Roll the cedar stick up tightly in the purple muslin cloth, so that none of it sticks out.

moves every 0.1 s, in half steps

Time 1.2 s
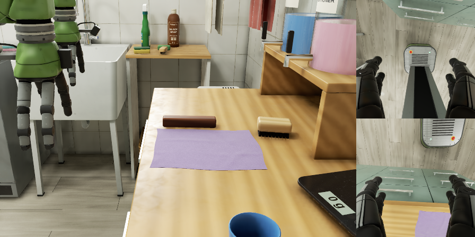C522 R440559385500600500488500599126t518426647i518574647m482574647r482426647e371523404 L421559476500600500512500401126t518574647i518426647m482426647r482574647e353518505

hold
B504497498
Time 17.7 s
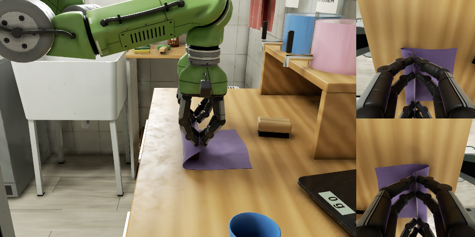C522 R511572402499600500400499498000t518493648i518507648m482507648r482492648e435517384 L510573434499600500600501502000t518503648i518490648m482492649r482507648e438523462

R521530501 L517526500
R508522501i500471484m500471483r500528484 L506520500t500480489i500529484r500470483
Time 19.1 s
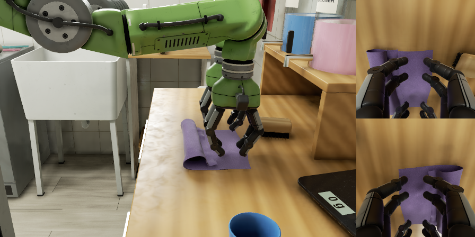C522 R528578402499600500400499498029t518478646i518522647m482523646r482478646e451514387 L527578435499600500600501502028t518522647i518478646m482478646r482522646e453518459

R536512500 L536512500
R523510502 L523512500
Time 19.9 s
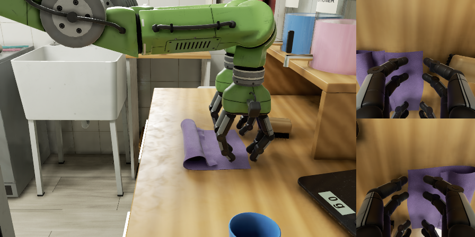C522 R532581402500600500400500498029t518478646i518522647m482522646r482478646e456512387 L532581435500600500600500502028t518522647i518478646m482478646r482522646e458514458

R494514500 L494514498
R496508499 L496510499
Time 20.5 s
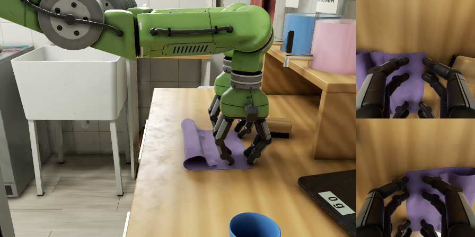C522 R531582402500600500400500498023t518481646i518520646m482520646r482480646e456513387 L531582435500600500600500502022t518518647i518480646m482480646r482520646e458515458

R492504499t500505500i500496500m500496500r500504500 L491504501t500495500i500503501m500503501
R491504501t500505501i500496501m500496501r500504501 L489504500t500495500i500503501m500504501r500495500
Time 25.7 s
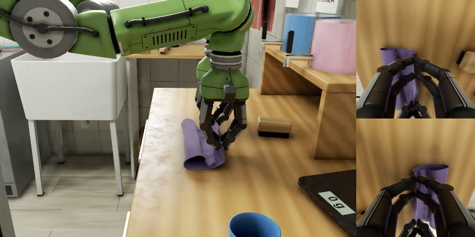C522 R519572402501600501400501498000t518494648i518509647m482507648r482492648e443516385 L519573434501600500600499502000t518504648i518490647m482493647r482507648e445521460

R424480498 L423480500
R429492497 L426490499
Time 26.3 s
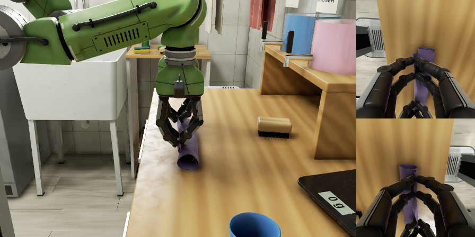C522 R499572401501600500400501498000t518494648i518509647m482507648r482492648e424521382 L498573434501600500600499502000t518504648i518490647m482493647r482507648e428527464

R479522499 L478522501
R488518498t500520489i500472485m500473484r500527484 L487516500t500480489i500527485r500472484
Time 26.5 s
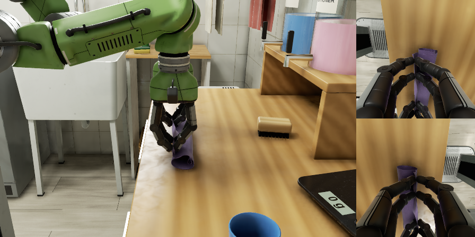C522 R496575401500600500400500498000t518494648i518509647m482507648r482492648e422522382 L495575434500600500600500502000t518504648i518490647m482493647r482507648e426528465

R492508499t500510493i500483491m500485490r500516490 L491510501t500491493i500516491m500515491r500484490
R489504500t500489498i500505497m500507497r500494497 L491504501t500512499i500495498m500493498r500507498
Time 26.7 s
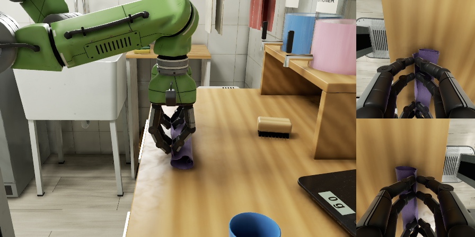C522 R496576401500600500400500498000t518494648i518509647m482507648r482492648e422522382 L495576434500600500600500502000t518504648i518490647m482493647r482507648e425529465

R487502500t501477499i500521499m500523499r500478499 L487500500t500523499i500479499m500477499r500523499
R485500499t501474500i500526501m500526501r500474501 L485498501t500528500i500475500m500474500r500527500
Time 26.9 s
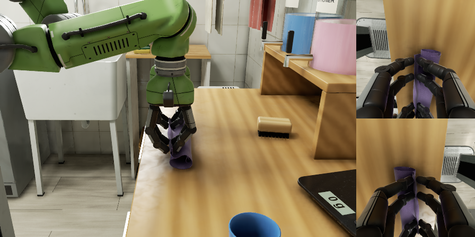C522 R495576401500600500400500498012t518485646i518512645m482513645r482487645e420523381 L493577434500600500600500502012t518514646i518486646m482487645r482512646e424529465

R483498500t500482500i500521501m500521501r500474501 L483496500t500519500i500481501m500480501
R481494499t500493500i500509500m500509500r500480500 L481494499t500508500m500492501r500514500
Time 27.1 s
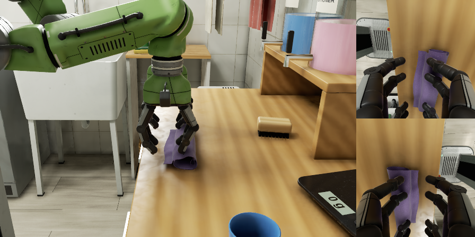C522 R493576401500600500400500498045t519469647i518530647m482530647r482471646e419523381 L492576434500600500600500502045t518531646i518470646m482470646r482530647e423529466

R485486501t500499500r500486500 L485486499t500501500i500498500r500504500
R493478502r500496500 L494478500r500499500
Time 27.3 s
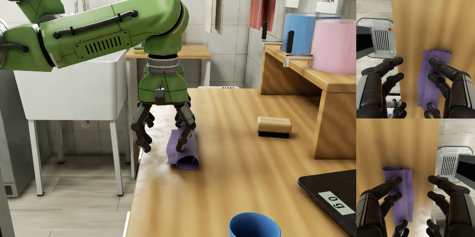C522 R491575401500600500400500498049t519467647i518532646m482532647r482461646e417523381 L490575434500600500600500502049t518533647i518468646m482468647r482535647e422529466

R506474500r500505500 L506472500
R521472501r500508500 L519472501
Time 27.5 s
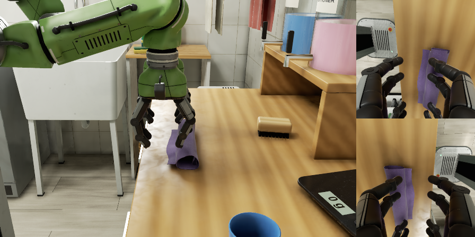C522 R492572401500600500400500498049t519467647i518532646m482532647r482461646e418522381 L490572434500600500600500502048t518532646i518468646m482468647r482533647e423528466

R538480501 L538480501
R551490501 L552492502
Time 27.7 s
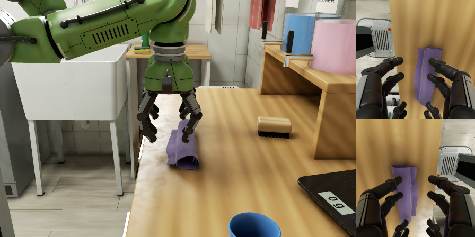C522 R496570401500600500400500498049t519467647i518532646m482532647r482466646e422520382 L494570434500600500600500502048t518532646i518468646m482468647r482533647e426526465

R549500501 L551500501
R536504500 L540504502
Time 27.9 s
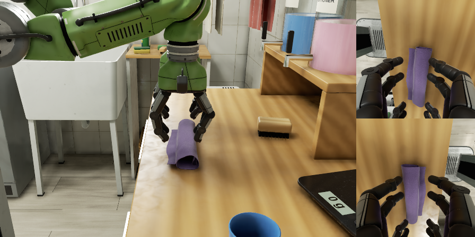C522 R502570401499600500400500498049t519467647i518532646m482532647r482467646e428519383 L501570434499600500600501502048t518532646i518468646m482468647r482533647e431525463

R519506501 L523506500
R506506500 L506506500
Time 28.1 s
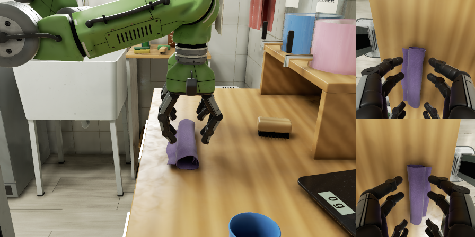C522 R505571401499600500400499498049t519467647i518532646m482532647r482467646e430519383 L504571434499600500600501502048t518532646i518468646m482468647r482533647e434524463

hold
hold
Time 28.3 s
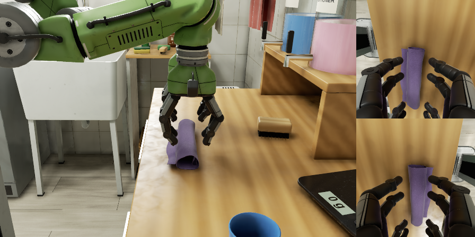C522 R505571401500600500400500498049t519467647i518532646m482532647r482467646e430519383 L504571434500600500600500502048t518532646i518468646m482468647r482533647e434525463

R497500501
L500500500
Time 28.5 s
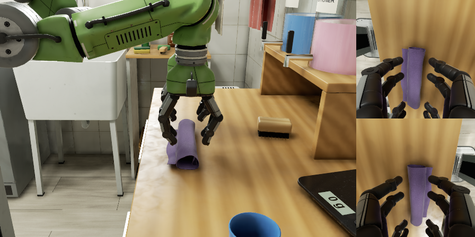C522 R505571401500600500400500498049t519467647i518532646m482532647r482467646e430519383 L504571434500600500600500502048t518532646i518468646m482468647r482533647e434525463

hold
hold
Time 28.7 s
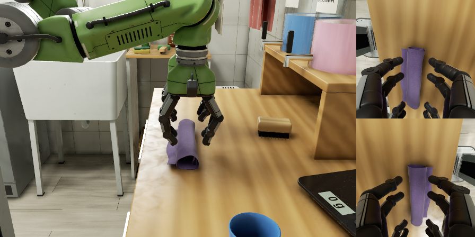C522 R505571401500600500400500498049t519467647i518532646m482532647r482467646e430519383 L504572434500600500600500502048t518532646i518468646m482468647r482533647e434525463

R494514500 L496514501
R489530500 L496530501
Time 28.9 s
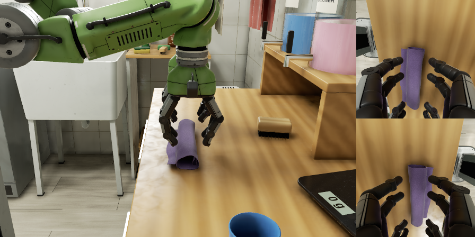C522 R505573401500600500400500498049t519467647i518532646m482532647r482467646e430520383 L504573434500600500600500502048t518532646i518468646m482468647r482533647e434525463

R491536501 L496534501
R497534501t500503500i500498500m500497500r500502500 L498532499t500497500i500502500m500504499r500497500
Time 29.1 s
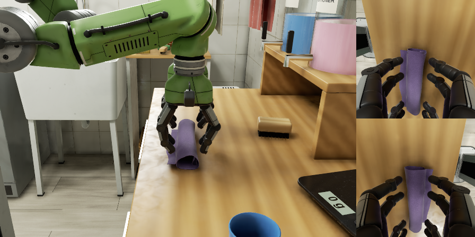C522 R504577402500600500400500498049t519467647i518532646m482532647r482467646e429521383 L504577434500600500600500502048t518532646i518468646m482468647r482533647e433527463

R500526500t500508500i500492500m500492500r500508500 L498528499t500492500i500508500m500509499r500492500
R498518499t500511500i500489500m500489500r500511500 L497520501t500497500i500501500m500502500r500498500
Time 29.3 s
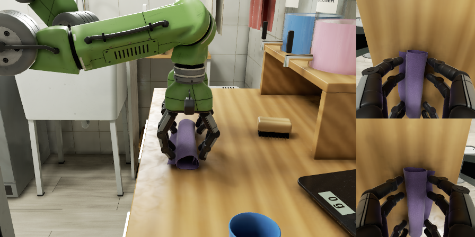C522 R504580402500600500400500498043t519471647i518530646m482530647r482469646e429523383 L504580434500600500600500502043t518529646i518470646m482471646r482530647e433527463

R498510499t500502500i500497500m500497500r500502500 L497510501t500495499i500509498m500509498r500491498
Rt500508498i500488497m500488497r500512498 L497504501t500488497i500518495m500518495r500482495
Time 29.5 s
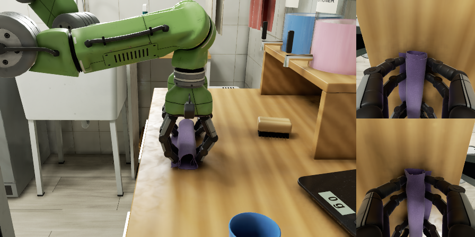C522 R504582401500600500400500498032t519476647i518524646m482524647r482475646e429523383 L504582434500600500600500502038t518527646i518472646m482474646r482527646e433528463

R497500501t500515495i500479493m500479493r500521494 Lt500482494i500526491m500526491r500474491
Rt500519494i500475491m500475491r500525491 Lt500484495i500521493m500523492r500477492
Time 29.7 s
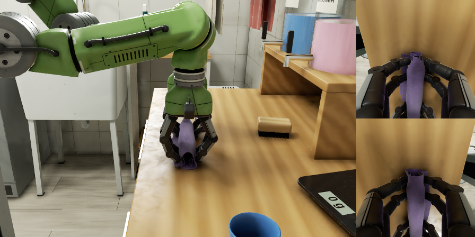C522 R504582401500600500400500498018t519482645i518516644m482521646r482477646e429523383 L504582434500600500600500502013t518516644i518487642m482479645r482523645e433528463

Ri500482493m500476491r500525491 Lt500490496i500514495m500524491r500475491
Rt500505499i500494499m500478493r500521493 Lt500495499i500506499m500522492r500475492
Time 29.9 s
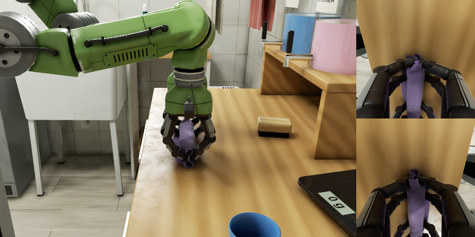C522 R504581402501600500400501498001t519490642i518506641m482520646r482477646e429523383 L504581434500600500600500502001t518511642i518494640m482480645r482524646e433528463

Rt500501500i500500501m500484495r500517495 Lt500498500i500502501m500519494r500479494
R496502499499500502500t500499501i500503502m500487496r500514496 L496502501t500500501i500498502m500517495r500480495
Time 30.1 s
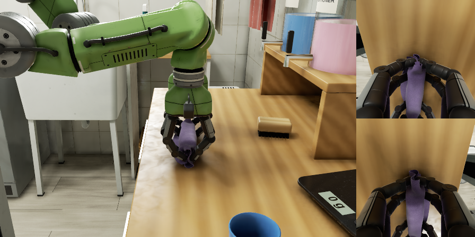C522 R504582402500600500400500498001t519490643i518507642m482520646r482476646e429523383 L504581434501600499600499502001t518511642i518494641m482480645r482525646e433528463

Rt500498502i500504503m500490498r500512498 Lt500502502i500496503m500511498r500484497
Rt500496502i500506502m500492498r500511498 Lt500503502i500495503m500513497r500487497
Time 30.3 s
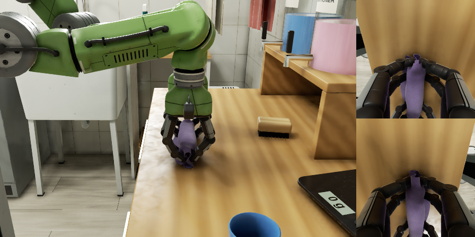C522 R504582401500600500400500498004t519489644i518509643m482520646r482477646e429523383 L504582434500600500600500502003t518512643i518492642m482478646r482523647e433528463

R497498501i500505502m500493499r500508499 Lt500504502i500494503m500510498r500490498
R497498501t500498501m500493499 Li500495502m500509498r500491498
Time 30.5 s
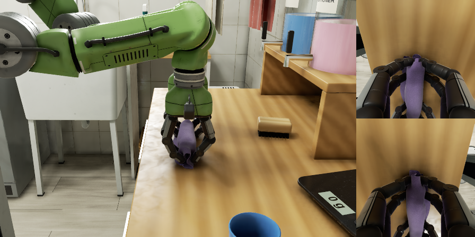C522 R504582401500600500400500498010t519486645i518512644m482521647r482477647e429523383 L504582434500600500600500502009t518514645i518489644m482479647r482523647e433528463

Rt500493502i500508503m500499500r500502500 Lt500503501i500496501m500508498r500492498
R497498501i500508502m500500499 Li500497501m500507499r500493498
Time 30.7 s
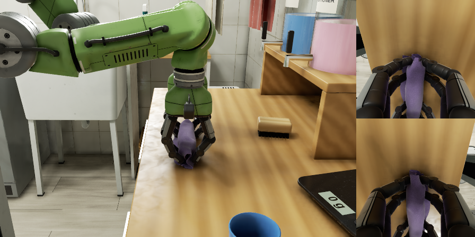C522 R504582401500600500400500498014t519484646i518515645m482521647r482477647e429523383 L504582434500600500600500502013t518515645i518486645m482479647r482523647e433528463

Rt500495501r500503499 Lt500502501i500497501m500506499
Rm500499499 Lr500494499
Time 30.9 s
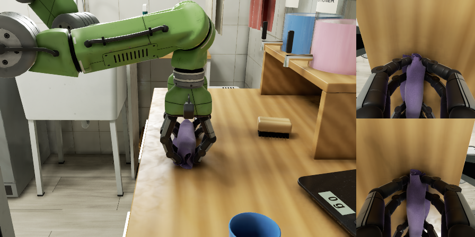C522 R504582402500600500400500498024t519480647i518520647m482522647r482477647e429523383 L504582434500600500600500502016t518517646i518485646m482479647r482523647e433528463

Rm500498499r500503499 Lm500505499
Rr500503499 Lt500501500i500498500
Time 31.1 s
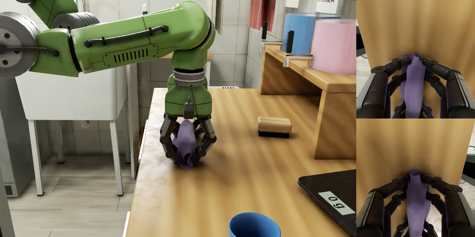C522 R504582402500600500400500498025t519479647i518521647m482523647r482478647e429523383 L504582434500600500600500502017t518517646i518484646m482479647r482523648e433528463

R497496501499500496500m500497499 L497496501499500496500
R497492501500500487500 L496492501500500487500
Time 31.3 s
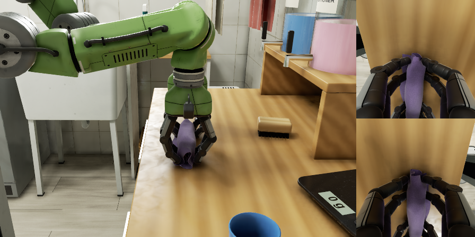C522 R504581402501600500400501498026t519479647i518521647m482523647r482478647e428523383 L504582434501600500600499502019t518518646i518483646m482478648r482523648e432528463

R496486501501500475500r500503499 L496486501501500475500
R498478499501500456500m500496499 L497478501500500458500
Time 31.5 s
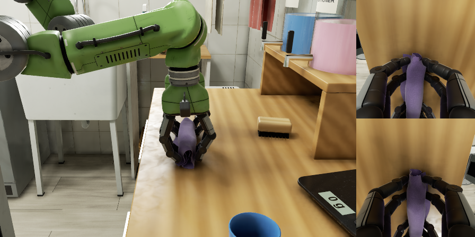C522 R504580402510600500401510498026t519479647i518521647m482523647r482478647e423525382 L504580434510599500599490502020t518518646i518482646m482478648r482523648e427530464

R498476499500500442500r500504499 L498474499500500442500
R498476499500500434500 L500476500501500432500r500495499
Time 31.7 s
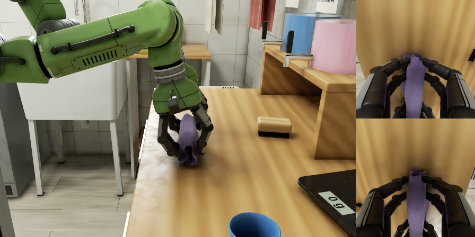C522 R505578401530595500405530498026t519479647i518521647m482523647r482478647e412529380 L505578434531595501595469502020t518518646i518482646m482478648r482523648e418533468

R502480501501500432500m500495499 L501482503501500432500
R502488501500500436500 L502490501500500436500
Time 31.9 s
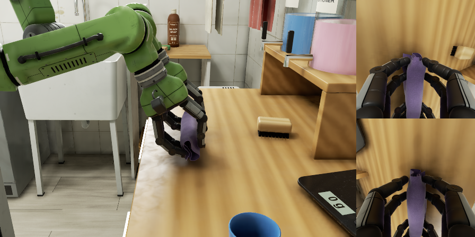C522 R505575401548588501412548498026t519479647i518521647m482523647r482478647e400531376 L505575434548588501587452502020t518518646i518482646m482478648r482523648e407536473

R499500502500500447500 L498500499499500449500
R491512501502498467500m500495499 L492512499499500468500
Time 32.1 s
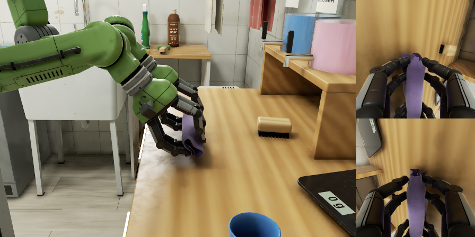C522 R506574401566575500425566498026t519479647i518521647m482522647r482478647e392532372 L506574434566575502575434502020t518518646i518482646m482478648r482523648e400537477

R483518500502498484500r500505499 L483518500499500485500
R477516500501500498500m500494499 L477516500501502498500
